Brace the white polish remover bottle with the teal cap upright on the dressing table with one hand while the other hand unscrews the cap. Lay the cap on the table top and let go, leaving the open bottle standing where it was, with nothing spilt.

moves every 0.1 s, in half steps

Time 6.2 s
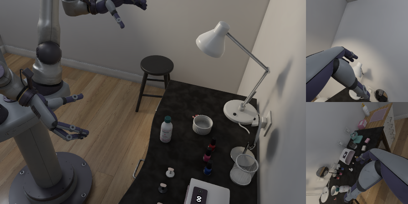C542 R451641394586533540522547414106t516488636i528615637m505616638r482616634 L487596488578534447437547438106t517512636i528385637m506384638r482384634

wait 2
Lr501510502
Lr504541499
Lr506569479
Lr505568459
Lr503541464
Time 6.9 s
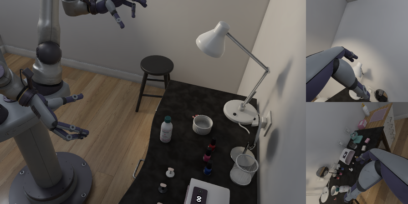C542 R451641394586533540522547414106t516488636i528615637m506616638r482616634 L487596488578534447437547438106t517512636i528385637m505384638r487441625

hold
Lr500505490
Lr500503491
R510508503498498500500t500506501i499494501m500494500r501494500 L509508493504506502500t500494501i499506501m500506500
R529520507494494501500t500511501i499489501m500488500r501488500 L526522481511516505500t500489501i499511501m500512500
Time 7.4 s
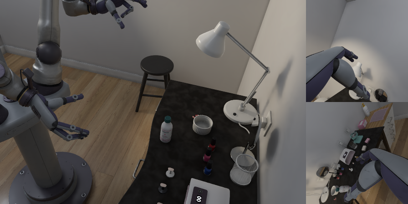C542 R452641394586533540522546414106t516488636i528614637m505616638r482616634 L487596488577534446437547439106t517512636i528385637m505385638r489469590

R547532510490490501500t500512501i499487500m500488500r501488500 L541538470519524508500t500488501i499512500m500512500
R559538512488488501500t500512500i499490500m500488500r501489500 L549550463523532510500t500488500i499510500m500512500
R568544516486488501500t500510500i499490500m500489500r501490500 L553560461525540514500t500488500i499510500m500512500
R570546518486488501500t500511501i500495501m500496500r501494500 L551564461528544517500t500489500i499511500m500512500
R568546520486488499500t500501500i500500499m500499500r500499500 L551564461526544518500t500495500i499510500m500505500
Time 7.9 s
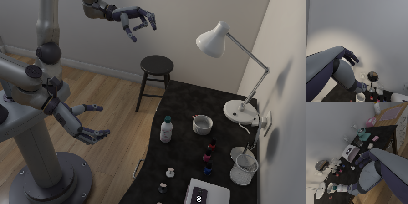C542 R468653399580539545532537413072t517508637i527596639m506597638r484597634 L500612478552555434417549474069t517491637i526405638m506406638r489469588

R568546520486488497500t500501500i500501500m500499500r500498500 L553562461526546518500t500496500i500503500m500505500
R568546522486488497500t501515499i499492500m500493500 L553564461526548520500t500497500i500503500
R566548520485488495500t500499500i500498500m500498500r500498500 L552566459526550522500t500497500
R564548522485488495500t500506499i500495499m500497499 L552566459524552522500t500497500i500503500m500502500r500500499
R567548524485486493500t499492500i500502500m500502500 L554568457524552520500t500489499i499507499m500507499r500501496
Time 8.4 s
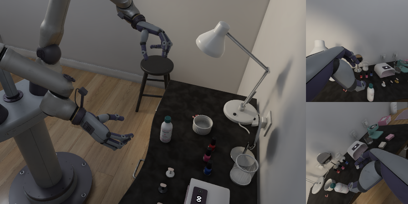C542 R486667405575543550544524413064t517513637i526593638m505593638r484595634 L512630466508576436409532526059t517486637i526411638m506411638r489469588

R565550524485486491500 L554570455524552518500t500497500i500502500m500502500r500500499
R563552526487484491500t500494500 L554572451526550518500t500502500i500498500m500498500r500500501
R561550528489484489500i500501500 L548568453525546514500
R561550530491482487500 L542566452523540512500m500498500
R557552533493480487500 L536566452521536510500
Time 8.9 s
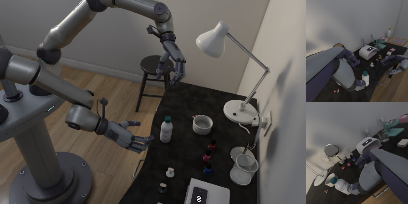C542 R503680413570543557559509420070t517508637i526594638m506595638r484595634 L524650455471587461428508569057t517485637i526412638m505411638r489470588

R553554533497480486500 L528564453521532506500
R545548532499480486500 L516556460518526502500
R531536527499484488500 L507540471512518503500
R516520519499490492500 L502524484506510501500
R507508505
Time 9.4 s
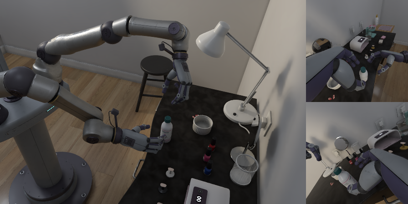C542 R513691422564538567572500430070t517508637i526594638m506595638r484595634 L527664447461590481444494583058t517486637i526411638m505411638r489470588

hold
hold
hold
hold
R511510513 L501510494
R525520528 L501520486
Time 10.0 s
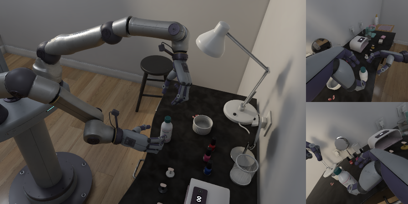C542 R514692423565537567572500430070t517508637i526594638m505595638r484595634 L527665446462590481444494583058t517486637i526411638m506411638r489470588

R533526535 L500526482
R533524535 L500524480
R533524535 L500526482
R533524533 L500524482
R527520528 L501520486
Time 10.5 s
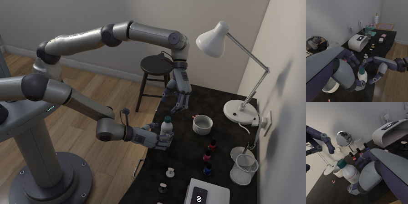C542 R523699432564537567572500431070t517508637i526594638m506595638r484595634 L527672441462590481444494583058t517486637i526411638m505411638r489470588

R518514518 L501514490
R509504509
hold
hold
R500500500 L500500500502500500500
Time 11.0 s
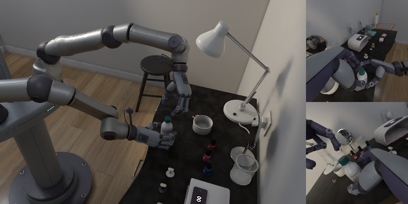C542 R526700435564537567572500430070t517508637i526594638m505595638r484595634 L528674440462590481444494583058t517486637i526411638m505411638r489470588

hold
hold
Rt500502500i500499500m500497500r500497500
Rt500504500i500497500m500495500r500495500
Rt500504500m500495500
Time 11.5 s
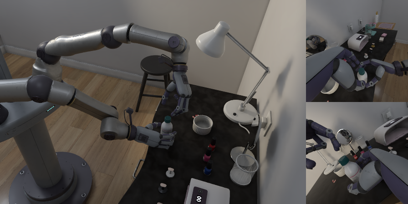C542 R526700435565537567572500430067t517510637i526593638m506592638r484593634 L528674440462590481444494583058t517486637i526411638m506411638r489470588

Rt500504500i500496500m500495500r500495500
Rt500504500i500496500m500495500r500495500
Rt500504500i500496500m500495500r500495500
Rt500504500i500495500m500495500r500495500
Rt500504500i500495500m500495500r500495500
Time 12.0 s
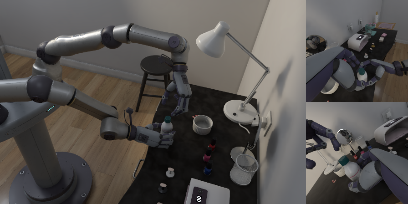C542 R526700435565537567572500430052t517516637i526586638m506584638r485584634 L528674440462590481444494583058t517486637i526411638m506411638r489470588

Rt500504500i499494500m500495500r500495500
Rt500504500i499494500m500494500r500494500
Rt500505500i499494500m500494500r501494500
Rt499500500i499493500m500500499r501494500
Ri499493499m500501499r501494500
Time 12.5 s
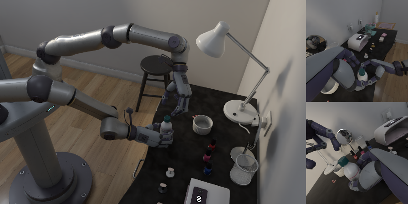C542 R526700435565537567572500430044t517518637i525577639m506580638r486576634 L528674440462590481444494583058t517486637i526411638m505411638r489470588

Rt500503499i500498499m500498499
Rt501517497i499493498m500493499r500498499
Rt502531493i499487497m500490498r500496499
Rt503538490i499481495m500489497r500495498
R500504500t502535490
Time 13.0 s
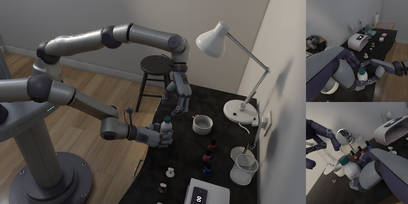C542 R526700435565537567572500430038t518522637i525576638m505577638r486574634 L527674440462590481444494583058t517486637i526411638m505411638r489470588

R500508500t502534490i498480494m500488496r500494498
R500508500t501533490
R500508500r500495499
hold
hold
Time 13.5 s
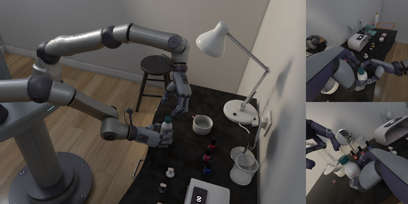C542 R526701435565537567572500430036t519523637i525575638m505576638r486573634 L527674440462590481444494583058t517486637i526411638m506411638r489470588

L505510485t500494500i500505500m500505500
L510522473
L503534472i500505500m500505500
L496538480t500496500i500505500m500505500
L495534486i500503500m500502500
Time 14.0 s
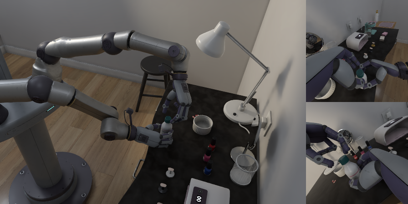C542 R526701435565537567572500430036t519523637i525575638m506576638r486573634 L528681434461590482445493583044t517479637i525419638m506418638r489470588

Rt499533490 L495526492t501485497i499508498m500507498r500501497
Lt500499500i500501500m500501500r500500501
L500504500t500491498i500506499m500506499r500500498
Lt499506501i500498501m500498501r500499502
hold
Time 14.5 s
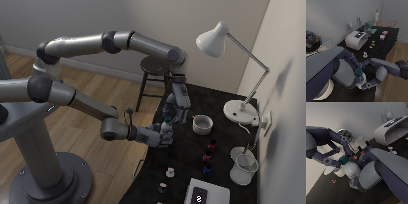C542 R526701435565537567572500430036t519523637i525575638m506576638r486573634 L527684434462590481444493583034t517473636i525423638m506422637r489469587

Lt500505501i500501501m500501501
Li500505500m500504500
Li499506500m500505500
Rt498533490 Li499506500m500505500
Li499506500m500505500
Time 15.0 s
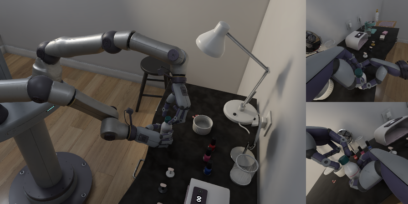C542 R526701435565537567572500430036t518523637i525575638m505576638r486573634 L527683434462590481444493583032t517476637i524429638m505427638r489469588

Li499506500m500505500
Li499506500m500505500
Li500502500m500505500
Lm500505500
Lm500505500
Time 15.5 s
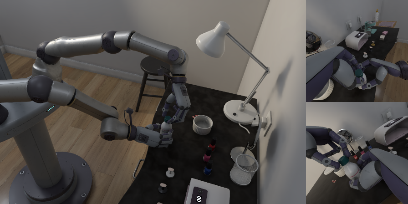C542 R526701435565537567572500430036t518522637i525575638m506576638r486573634 L527683434462590481444494583026t517476637i524433638m506434638r489469588

Lt500494500i500505499m500502499r500500499
Lt501481496i499511496m500507496r500501496
Lt503468490i499518493m500514492r500502495
Lt503466487i498519492m500516491r500501495
Lt504465487i498521492m500518491r500501495
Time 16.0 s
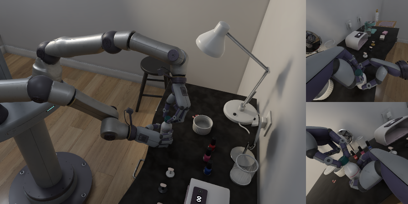C542 R526701435565537567572499430036t517523637i525575638m505576638r486573634 L527684434462590481444494583019t517471636i524436638m505436637r489471584

L498498502500492500500t504461484i498523490m500519490r500501495
L498498502500482500500i498524490m500520490r500501495
L498500502500466500500t505460483r500501495
L498500504500452500500m500520489r500501495
L497500506500446500500r500501495
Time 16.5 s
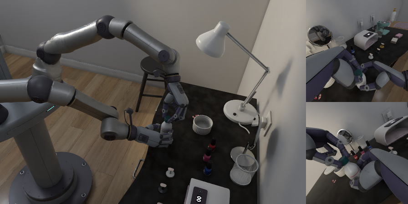C542 R526700435565537567572500431036t516523637i525575638m505576638r486574634 L527683434467590472426493567018t513471636i523437638m506435638r489472576

L496500504500448498500t510461483m500521488r500500495
L498500504500454498500
L498500502500462500500
Rt501532490i499482494m500488495r500493498 L498500500500470500500t514461484i498521490m500524487r500500499
L500500500500474500500
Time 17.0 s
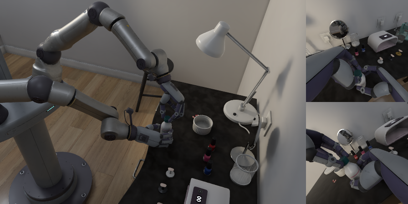C542 R526700435564537567572499431036t515523636i525574638m505576638r486574634 L527683434481590462406494533018t509470635i523438638m506434638r489472571

L500500502500478500500
L500500502500482500500t517461484i498522490
L502500502500486500500
Rt503532491i499483495 L502500502500486500500
L502500502500486500500t518461484
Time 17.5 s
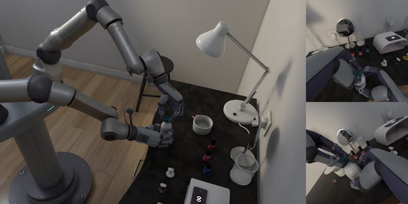C542 R526700435564537567572499431035t515523636i524574638m506576637r486574634 L527683434486591460402494520018t510470635i523437638m505434638r489472571

L500500500500488502500
L500500500498486502500t518461483i498523489
L498500500498484500500
L498500500500478500500
L496498498500472500500t507459483m500517491
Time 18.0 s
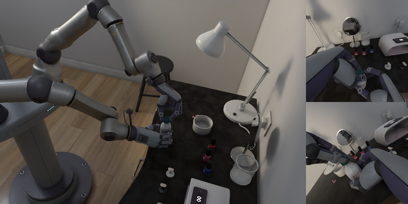C542 R526700435565537567572500431035t516523637i524573638m505575637r486573634 L527684435492591459400494507018t523472637i523437638m506439636r489472571

Rt503533490m500489496 L494498499498460502500
L494498499498448502500t502458482m500514492
L494496499498440500500
L494496499498434500500
L496496496498432502500t502459482
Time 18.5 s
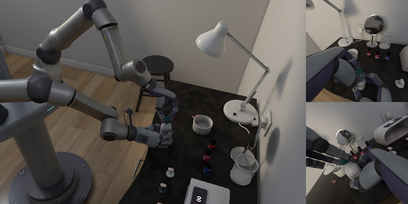C542 R526701434565537567572500430035t517523637i524574638m506575637r486573634 L527684435515590460411494454018t523472637i523437638m505439636r489472571

L495496494500434502500
L496496496500434502500
L496494496498432500500t501459483
L497494494498432500500
L497494492500432500500
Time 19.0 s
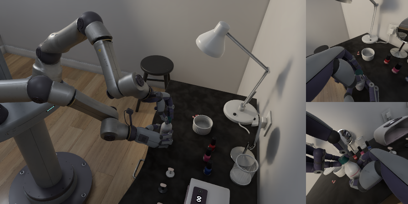C542 R526701434565537567572500430035t518523637i525574638m505576637r486572633 L527684435536590476455494411018t520472637i523437638m506438636r489472571

L497494492500434500500
L497494492498436500500
L497494492498444500500
Rt499532491r500496499 L499494492498454500500
L499494494498466500500t503459482m500516492
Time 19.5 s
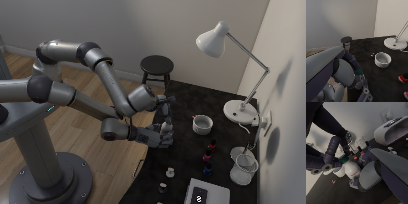C542 R526701434565537566572500430035t518524637i525575638m506576637r486573633 L526684435542591496503494400019t518472637i523437638m506437637r489472571

L498496496498478500500
L498496498498490498500
L500496498498496498500
L500494498498498500500
hold
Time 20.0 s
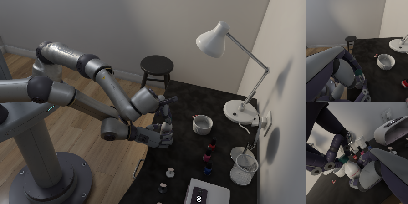C542 R526701434565537567572500430035t518524637i525575638m505576637r486573634 L526684435543590499510495401019t517472637i523437638m505436637r489472571

hold
L500496498498502500500t504468489i499518492m500513494
Lt501489498i499506498m500505498
Rt498531491i499481494m500488496 L500496498498502500500t500501500i500499500m500499500
L500496498498504500500m500498500
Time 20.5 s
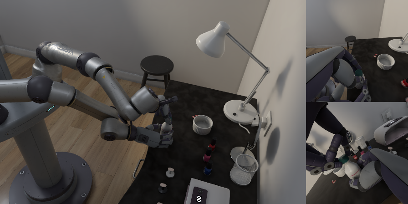C542 R526701435565537567572500430035t518524637i525575638m505576637r486573634 L526683435542591499509495401023t516474637i524435638m506435637r489472571

L500496498498506500500t500501499i500498500m500498500
L500498500498510500500t500501500i500498500m500498500
L500500500498524500500t500504500i501494500m500494500r500500503
L500500502500540500500t500506500i501487499m500488500r500499510
L500500504500552502500t500502500i501490499m500488500r500499510
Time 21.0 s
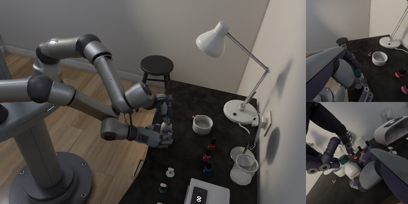C542 R526701435565537567572500430035t517523637i525574638m506576637r486573634 L526683434542590489485494401038t516479637i525425638m505424638r489472577

L501502506502562504500t500498500m500494500r500498510
L501502506502566504500m500499500r500498508
L500502502502566504500t500497500m500502500r500498506
L502500502502566504500r500499504
L502500502502566504500
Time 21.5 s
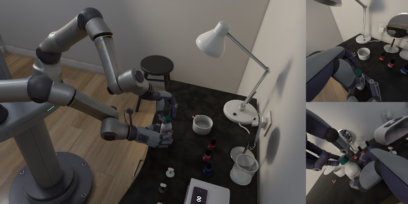C542 R526701435565537567572500430035t517523637i525574638m506576637r486573634 L527683434526592470431495427037t516475637i525422638m506422638r489469587

L502502504504566502500
L502502502504566502500
L504500500502566502500
L506500499502566500500
L506500501502564500500
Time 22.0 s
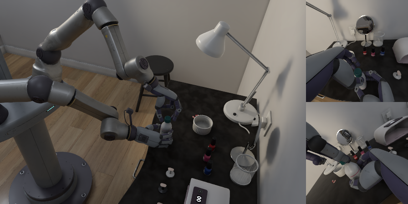C542 R526701435565537567572500430035t517523637i525574638m506576637r486573634 L527683434504593464402497481036t516475637i525422638m506422638r489469588

L506500501502560500500
L506500499502550498500
Rt498532490i499483494 L506498499502538498500
L504498500500528500500
L504500500500520500500
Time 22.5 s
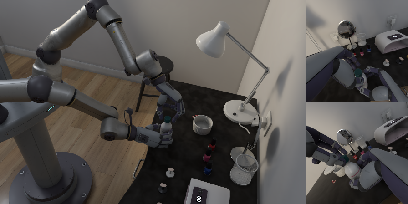C542 R526701435565537567572500430035t517523637i525574638m505575637r486573634 L527682434490593465402497520036t516475637i525422638m505422638r489469588

L504500500502516498500
L502500500502514498500
L502500500502514500500
L502502500502514500500
L502502500502514500500
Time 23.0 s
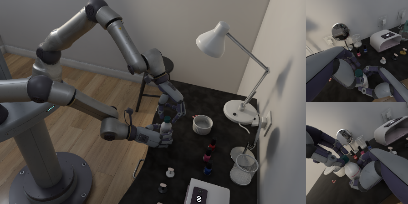C542 R526701435565537567572500430035t516523637i524574637m505575637r486573634 L527683434487594468406498533036t516475637i525422638m506422638r489469588

L502500502502516500500
L500500500502520500500
L500500500502524500500
L502500498502528500500
L502502498502534498500
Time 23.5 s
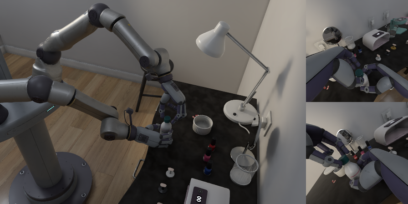C542 R526701435565537567572500430035t516523637i524574637m506575637r486573634 L527682434482594472414498550036t516475637i525422638m505422638r489469588

L502502498502544498500
L502500498502552498500
L502498498500558498500
L502498498500558498500
L502502498500546500500
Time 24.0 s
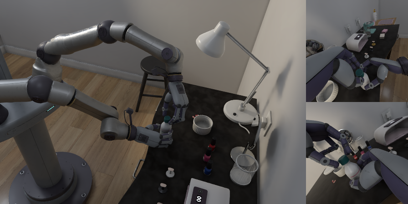C542 R526701435565537566572500430035t516523637i524574637m506575637r486573634 L527682434473595485451500587036t516475637i525422638m505422638r489469588

Rt500533490i499484495r500496499 L500502498500530500500
L500500500500516500500
hold
hold
hold
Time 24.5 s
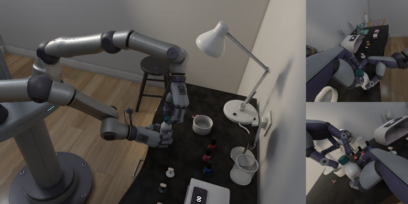C542 R526701435565537567572500430035t516523637i524574637m506575637r486573634 L527682434472595488460500592036t516475637i525422638m505422638r489469588

Lt500498500i500502500m500502500
Lt500496500i500504500m500504500
Lt500496500m500504500
Lt500496500i500504500m500504500
Lt500496500i500504500m500504500
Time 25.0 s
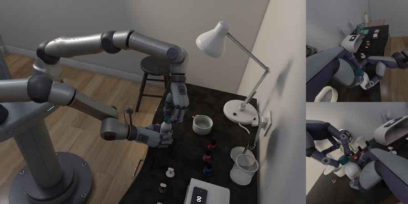C542 R526701435565537567572500430035t517523637i525574637m505575637r486573634 L527682434472595488460500592027t517471637i524427638m505427638r489469588

Lt500501500i500504500m500504500
Li500504500m500504500
Li500504500m500504500
Li500504500m500504500
Li500499500m500504500
